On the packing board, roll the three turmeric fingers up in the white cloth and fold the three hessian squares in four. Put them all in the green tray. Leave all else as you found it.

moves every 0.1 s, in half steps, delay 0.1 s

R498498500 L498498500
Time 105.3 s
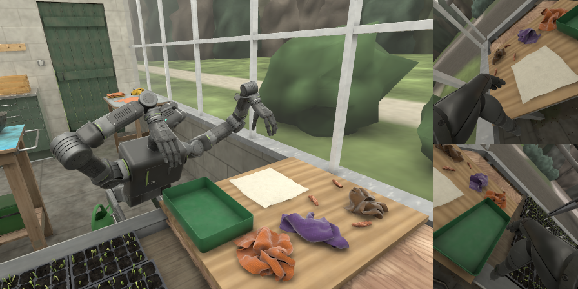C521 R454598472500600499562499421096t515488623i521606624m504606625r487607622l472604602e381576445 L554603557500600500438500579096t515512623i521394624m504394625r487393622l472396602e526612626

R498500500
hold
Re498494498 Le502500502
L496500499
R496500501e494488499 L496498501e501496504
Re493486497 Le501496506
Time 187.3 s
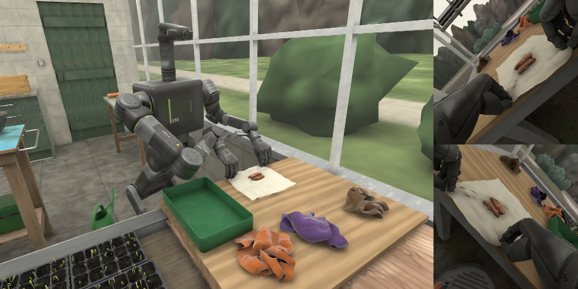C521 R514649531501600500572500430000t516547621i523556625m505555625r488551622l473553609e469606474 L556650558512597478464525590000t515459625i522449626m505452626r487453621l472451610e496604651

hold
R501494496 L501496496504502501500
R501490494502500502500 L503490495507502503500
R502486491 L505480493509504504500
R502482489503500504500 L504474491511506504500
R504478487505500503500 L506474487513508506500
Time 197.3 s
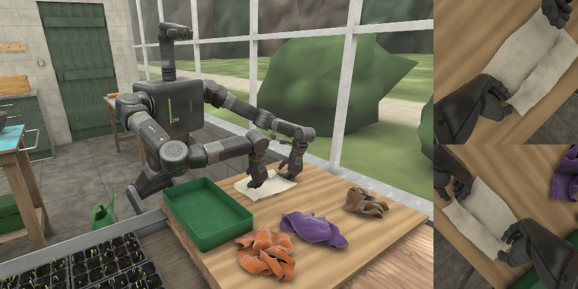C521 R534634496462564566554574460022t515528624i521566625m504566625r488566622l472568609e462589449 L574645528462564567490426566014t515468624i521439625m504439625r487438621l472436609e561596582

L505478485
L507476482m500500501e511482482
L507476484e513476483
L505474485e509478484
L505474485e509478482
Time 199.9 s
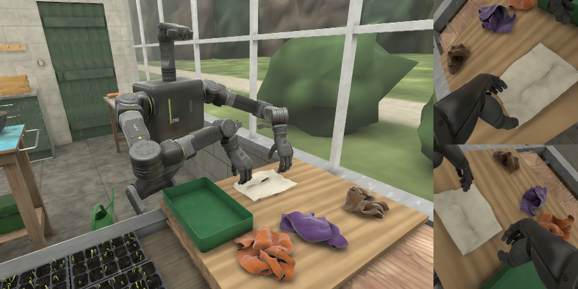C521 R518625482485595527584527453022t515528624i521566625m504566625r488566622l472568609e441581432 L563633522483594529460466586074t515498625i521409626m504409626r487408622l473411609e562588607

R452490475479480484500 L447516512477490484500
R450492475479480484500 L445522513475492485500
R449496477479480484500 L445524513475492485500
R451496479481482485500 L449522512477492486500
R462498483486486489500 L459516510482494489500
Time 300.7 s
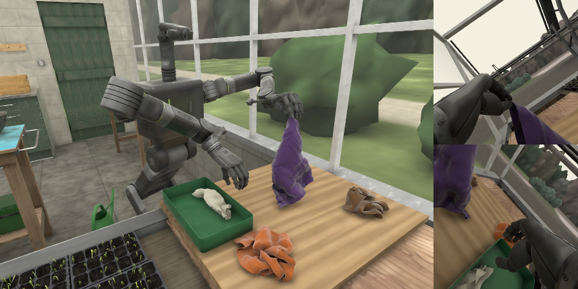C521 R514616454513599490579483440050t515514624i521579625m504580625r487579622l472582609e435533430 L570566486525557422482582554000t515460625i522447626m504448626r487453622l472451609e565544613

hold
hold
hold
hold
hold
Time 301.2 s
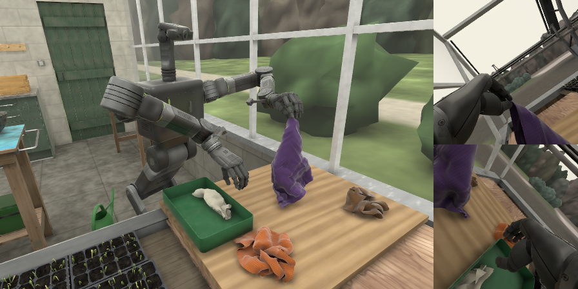C521 R514616454513599490579483440050t515514624i521579625m504580625r487579622l472582609e435533430 L570566486525557422482582554000t515460625i522447626m504448626r487453622l472451609e565544613

hold
hold
hold
hold
hold
hold
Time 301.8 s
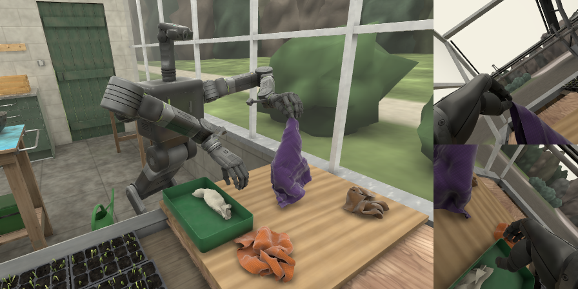C521 R514616454513599490579483440050t515514624i521579625m504580625r487579622l472582609e435533430 L570566486525557422482582554000t515460625i522447626m504448626r487453622l472451609e565544613

hold
hold
hold
hold
hold
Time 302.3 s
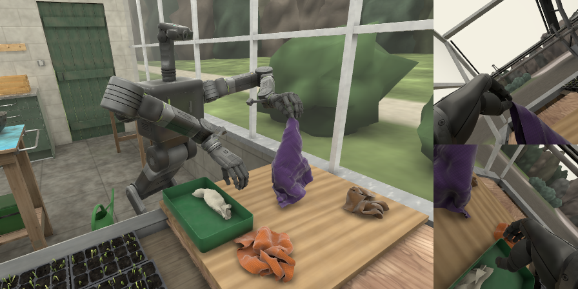C521 R514616454513599490579483440050t515514624i521579625m504580625r487579622l472582609e435533430 L570566486525557422482582554000t515460625i522447626m504448626r487453622l472451609e565544613

hold
hold
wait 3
Le500506502
Le502520500
Le502526502
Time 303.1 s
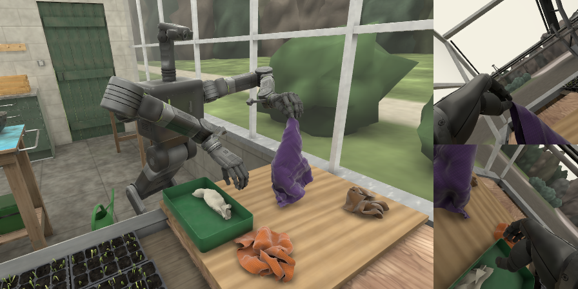C521 R514616454513599490579483440050t515514624i521579625m504580625r487579622l472582609e435533430 L570566486525557422482582554000t515460625i522447626m504448626r487453622l472451609e565546613

R498496500 L498496500
hold
hold
hold
hold
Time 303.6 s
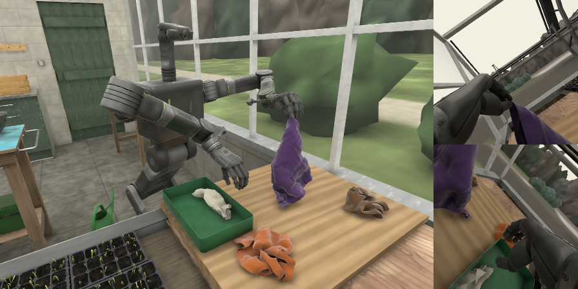C521 R514616454513599490579483440050t515514624i521579625m504580625r487579622l472582609e435533430 L570566485525557422482582554000t515460625i522447626m504448626r487453622l472451609e566548613

hold
hold
hold
hold
hold
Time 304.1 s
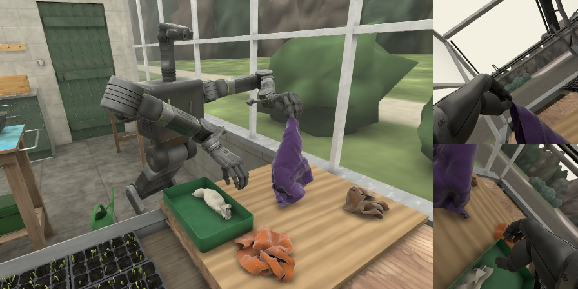C521 R514616454513599490579483440050t515514624i521579625m504580625r487579622l472582609e435533430 L570566485525557422482582554000t515460625i522447626m504448626r487453622l472451609e566548613

hold
L496496499
L493492497500502500500
L489486496500506500500
L485478497500508498500
L481472496498510498500
L474466493498514500500e498482498
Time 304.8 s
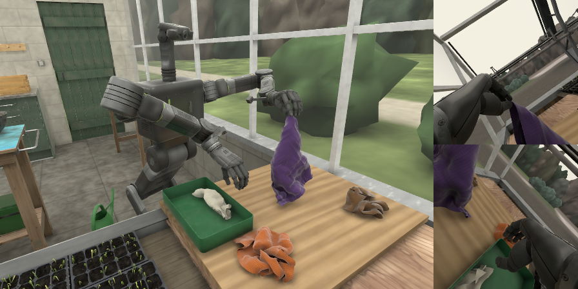C521 R514616454513599490579483440050t515514624i521579625m504580625r487579622l472582609e435533430 L568562484521557420485582555000t515460625i522447626m504448626r487453622l472451609e565547613

L464460493498522500500e496474501
L456458494498526498500e496478499
L459466498498526498500e496484501
L465476499498522500500e498492502
L469482500498518500500e500502502
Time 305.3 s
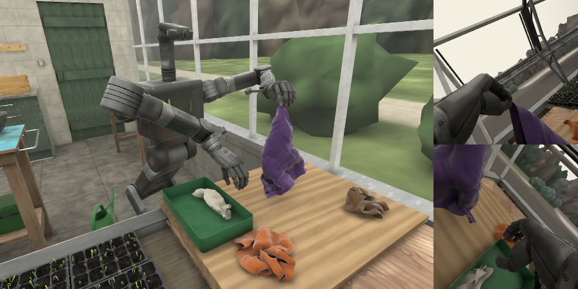C521 R514616454513599490579483440050t515514624i521579625m504580625r487579622l472582609e435533430 L557553483504555417497583555000t515460625i522447626m504448626r487453622l472451609e565541613

L474488501498516500500e502512502
L476492503498514500500e502514502
L480494502498512500500e502512502
L480496502498512500500e504520497
L484498501498510500500e504522499
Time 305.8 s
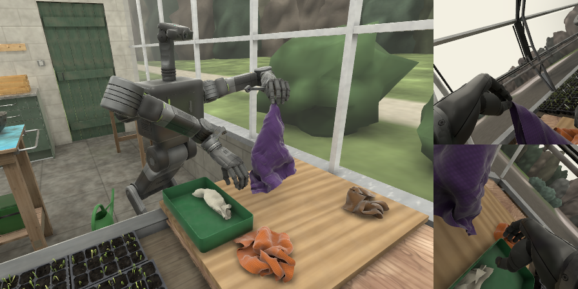C521 R514616454513599490579483440050t515514624i521579625m504580625r487579622l472582609e435533430 L552552483493554416504584554000t515460625i522448626m504448626r487453622l472451609e565545613

L486498503498508500500e504526501
Re500500498 L488498502498508500500e504532499
L490500502498506500500e502528498
L494500501
L494502499498504500500
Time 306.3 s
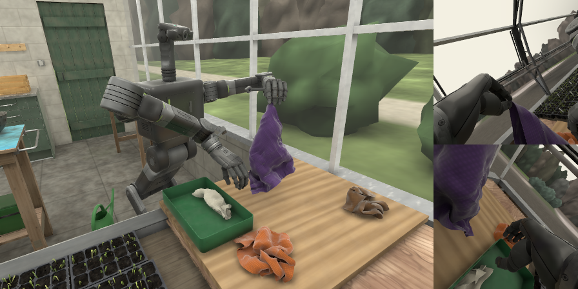C521 R514617454513599490579483440050t515514624i521579625m504580625r487579622l472582609e435533430 L550553483488553416507585552000t515460625i522448626m504448626r487453622l472451609e566551613

L494502501498506498500
Re500498500 L500510500498504498500e500510500
L506510501498500500500e502540498
L514512499498496502500e502548498
L518504499496494501500e500542500
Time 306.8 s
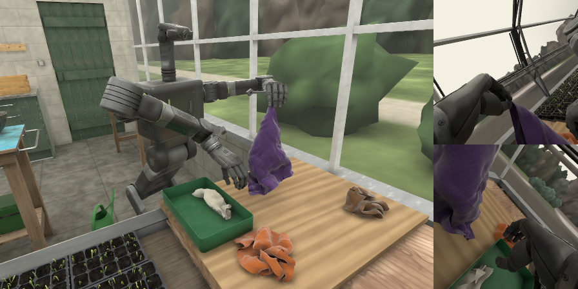C521 R514616454513599490579483440050t515514624i521579625m504580625r487579622l472582609e435533430 L551555483487551415507586551000t515460625i522448626m504448626r487453622l472451609e566557613

L520502498498490498500e498542502
L522500500498490498500
L522498500498490500500
L524492499498488500500e498524500
L524492499498488500500e499510496
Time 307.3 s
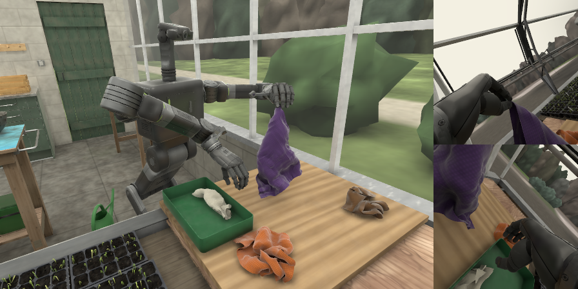C521 R514616454513599490579483440050t515514624i521579625m504580625r487579622l472582609e435533430 L558555483495550413502587549000t515460625i522448626m504448626r487453622l472451609e566565613

L524490499498488498500e500504500
L524488499498486498500e500502500
L524484499498486500500e500496500
L523484502498488500500e500490502
L523484502498488500500
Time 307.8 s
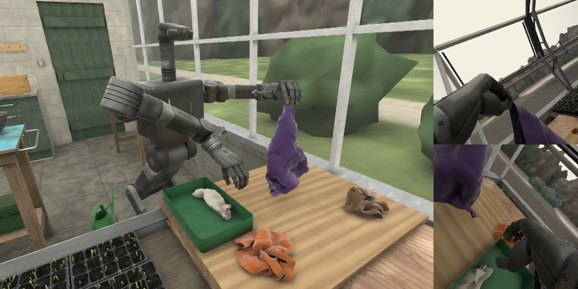C521 R514616454513599490579483440050t515514624i521579625m504580625r487579622l472582609e435533430 L566552483506548412497588548000t515460625i522448626m504448626r487453622l472451609e566564613

L521482502500490498500
L517482503500492498500e500482502
L511486504498494500500e499484506
L507490503498496500500e500490500
L502494502500496500500e500496500
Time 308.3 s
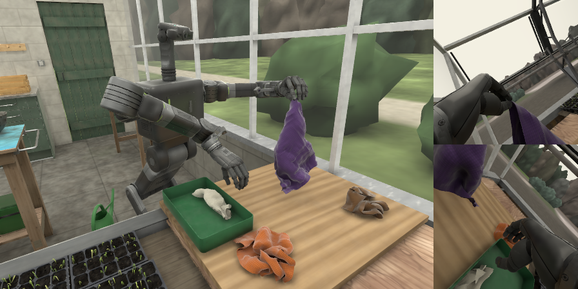C521 R514616454513599490579483440050t515514624i521579625m504580625r487579622l472582609e435533430 L572549484512547412493588546000t515460625i522448626m504448626r487453622l472451609e566561613

hold
L496496501
hold
hold
hold
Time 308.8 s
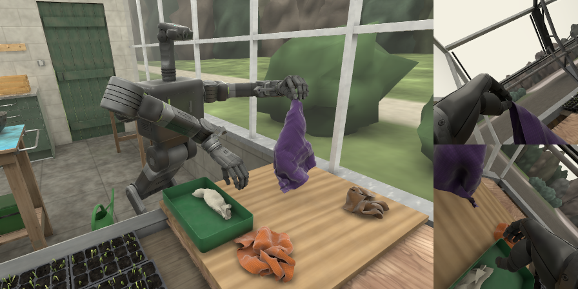C521 R514616454513599490579483440050t515514624i521579625m504580625r487579622l472582609e435533430 L572549484513547413493588546000t515460625i522448626m504448626r487453622l472451609e566561614

hold
L494496499
hold
hold
L496498499
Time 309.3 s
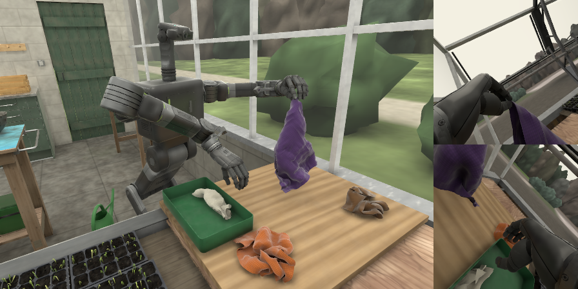C521 R514616454513599490579483440050t515514624i521579625m504580625r487579622l472582609e435533430 L571549483513547413493588546000t515460625i522448626m504448626r487453622l472451609e566561613

hold
hold
L496496503500496498500
L497496505500490498500
L495496505500484498500
L495496507498480498500
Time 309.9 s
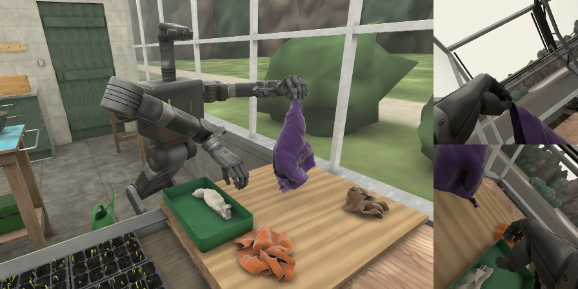C521 R514616454513599490579483440050t515514624i521579625m504580625r487579622l472582609e435533430 L572549484519547414491588546000t515460625i522448626m504448626r487453622l472451609e566561613

L495496507498478498500
L495494507500478498500
L495494505500478498500
L495496505498478498500
L495496505498478498500
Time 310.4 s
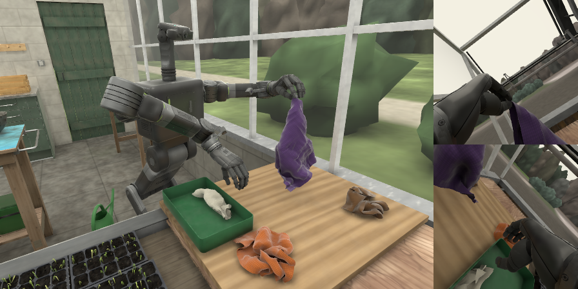C521 R514616454513599490579483440050t515514624i521579625m504580625r487579622l472582609e435533430 L572548486537545419483589541000t515460625i522448626m504448626r487453622l472451609e567562611

L497496507500478498500
L497496507500478498500
L495496505498478498500
L495496505498478498500e508498470
L497496505500478498500
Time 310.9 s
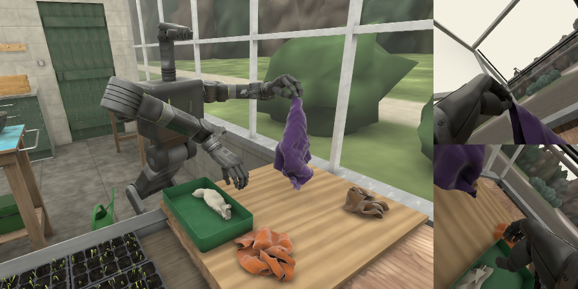C521 R514616454513599490579483440050t515514624i521579625m504580625r487579622l472582609e435533430 L572547488554543428476590536000t515460625i522447626m504448626r487453622l472451609e568563605

L497494505500478498500
L497494505500478498500
L495496505498478498500
L495496505498478498500
L497496507500478498500
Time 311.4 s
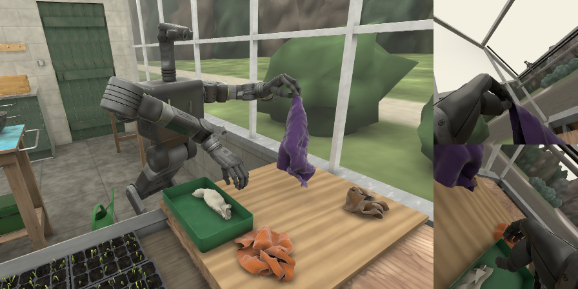C521 R514616454513599490579483440050t515514624i521579625m504580625r487579622l472582609e435533430 L573547490568541440470591529000t515460625i522447626m504448626r487453622l472451609e570564594

L497494507500478498500
L497496505498478498500
L497496505498478498500
L499496504500478498500e500496457
L499496504500476498500
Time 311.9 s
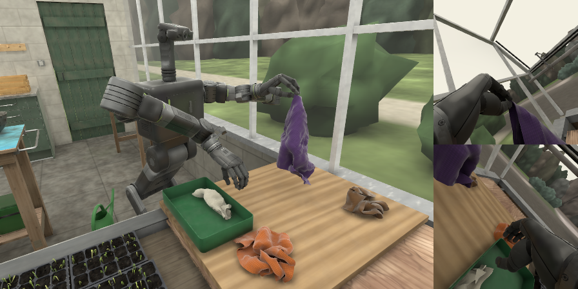C521 R514616454513599490579483440050t515514624i521579625m504580625r487579622l472582609e435533430 L573546492580540455466592521000t515460625i522447626m504448626r487453622l472451609e571565583

L497494505498476498500
L497496505498478498500
L499496506500478498500
L499496506500478498500
L499494504498478498500
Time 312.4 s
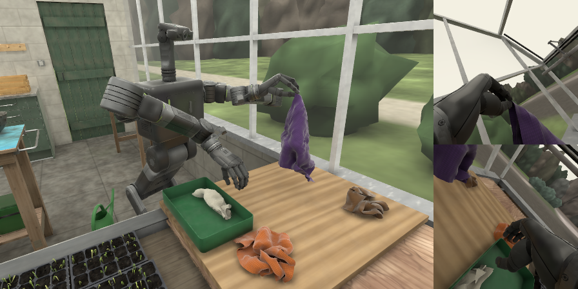C521 R514616454513599490579483440050t515514624i521579625m504580625r487579622l472582609e435533430 L574546494588538472464592512000t515460625i522447626m504448625r487453622l472451609e570564571

L498494502498480498500e483546456
L499496504500484498500e481568463
L501500506500488500500e485550476
hold
L498496502500498498500
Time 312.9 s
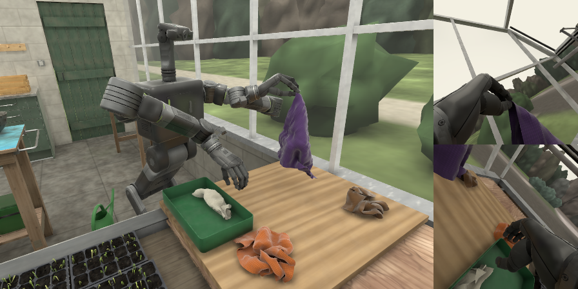C521 R514616454513599490579483440050t515514624i521579625m504580625r487579622l472582609e435533430 L574545495591538484463593507000t515459625i522447626m504448625r487453622l472451609e566574564

hold
hold
L498498500
hold
hold
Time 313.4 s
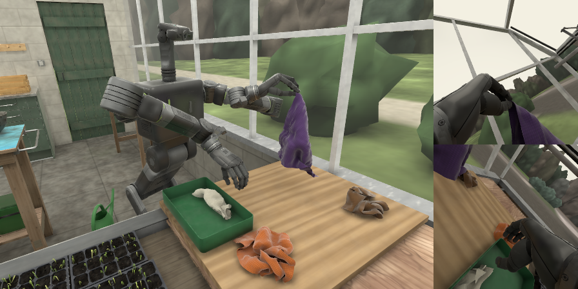C521 R514616454513599490579483440050t515514624i521579625m504580625r487579622l472582609e435533430 L574545495591537484464593507000t515459625i522447626m504448625r487453622l472451609e566574564

L498498502
hold
hold
hold
hold
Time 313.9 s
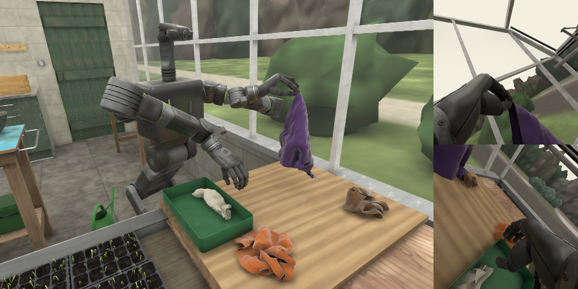C521 R514616454513599490579483440050t515514624i521579625m504580625r487579622l472582609e435533430 L574545495591537484464593507000t515459625i522447626m504448625r487453622l472451609e566574564

hold
hold
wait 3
L498498500
L500498498 B499500501
L499498494500502500500 B499499504
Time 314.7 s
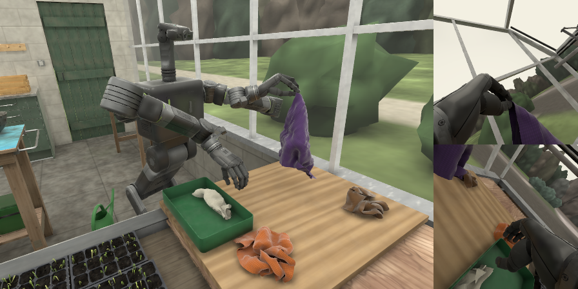C521 R514616454513599490579483441050t515514624i521579625m504580625r487579622l472582609e435533430 L574545495591537484464593507000t515459625i522447626m504448625r487453622l472451609e566574564

L498498490 B498499506
L497498484500504500500 B497499508
L498498480500504500500 B495498510
L498496478500506500500 B495497512
L497496472500506500500 B494497513
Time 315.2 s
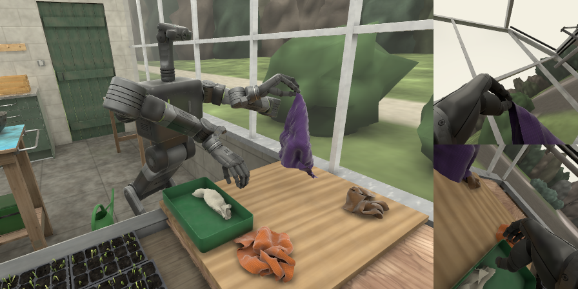C521 R515616457514599490581483443050t515514624i521579625m504580625r487579622l472582609e437533430 L574545495591537484463593507000t515459625i522447626m504448625r487453622l472451609e563575566

L498498468500506500500 B494497515
L499498465500508500500 B493497517
L501498465498508500500 B492497519
L501498463498508500500 B492496520
L498496460500510500500 B492496520
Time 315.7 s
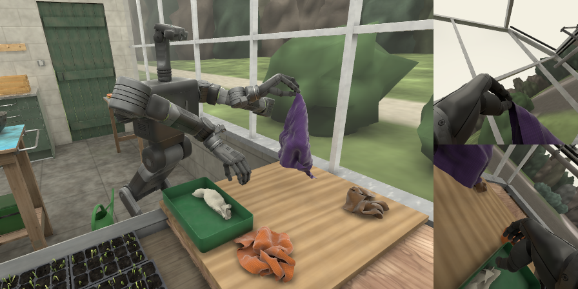C521 R517616463514599491584483449050t515514624i521579625m504580625r487579622l472582609e441533431 L574545495591538484463593506000t515459625i522447626m504448625r487453622l472451609e556575570

L497496456500510498500 B491496521
L497498454500508498500e493494477 B491496522
L499498455500508500500e495492476 B491495523
L499498453500510500500e493498475 B490495524
L499500453500510500500e493500477 B490495524
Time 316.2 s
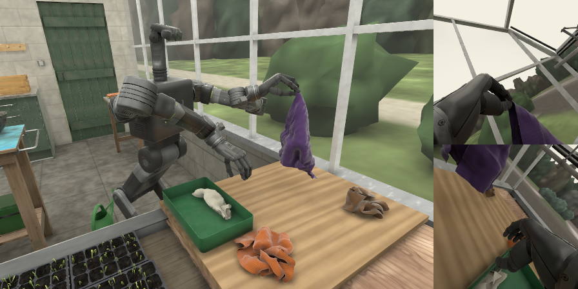C521 R519616471515599493588483456050t515514624i521579625m504580625r487579622l472582609e446533433 L574545494591537484463593507000t515459625i522447626m504448625r487453622l472451609e547575574

L497496454500510500500e493496475 B490495524
L499498455500510500500e493496475 B490496523
L499498455500510500500e493496477 B491496522
L500496457498510500500 B491496522
L500498457498510500500 B491496521
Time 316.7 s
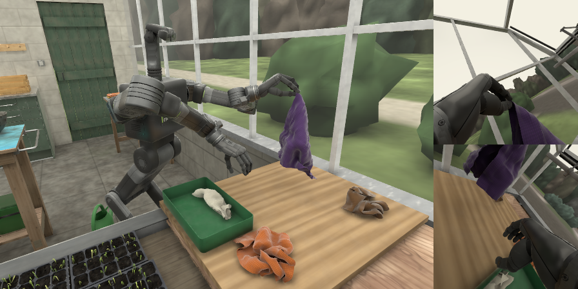C521 R520616480516599494592483464050t515514624i521579625m504580625r487579622l472582609e450533435 L574545494591538484463593507000t515459625i522447626m504448625r487453622l472451609e537574578

L498498460500510498500 B492496520
L499496464500508498500 B493496519
L499498465500506500500 B493496518
L498498470500506500500 B493497516
L497496474500506500500 B494497514
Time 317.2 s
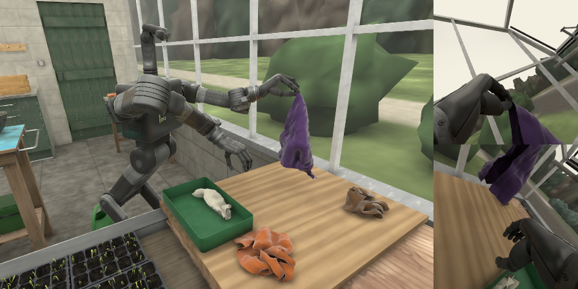C521 R520616486516599495594483471050t515514624i521579625m504580625r487579622l472582609e454533437 L574545494591537484463593507000t515459625i522447626m504448625r487453622l472451609e529573579

L500496478500506500500 B494498513
L500498482500506500500e500492490 B495498511
L499498486 B497498509
L500498490500502500500 B498499507
L498498492500502500500 B498499504
